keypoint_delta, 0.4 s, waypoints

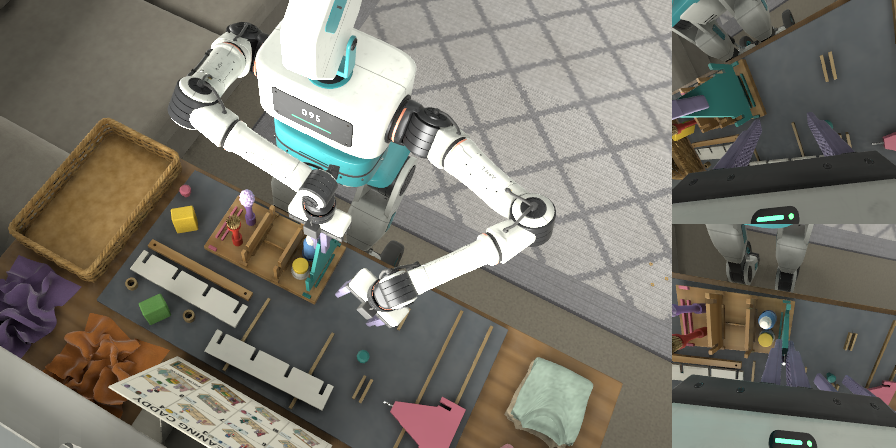R 8 1407 650, 4 100 -1, 88 -4 -47, 8. L 88 1442 514, -25 95 21, 74 32 -59, 85. Base. Camera 1583, 3 89 45, 100 -3 0

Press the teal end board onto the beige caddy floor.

R509508498498500499484502507 L490505457564479448555547455 B500500500
